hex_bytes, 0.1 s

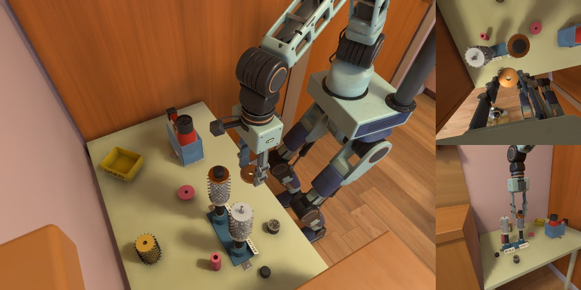R 69 571 413, 0 100 0, -48 0 88, 50. Camera 1606, -2 76 65, 100 2 0

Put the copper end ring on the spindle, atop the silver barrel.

8B174A77C7FB7FB80EB34
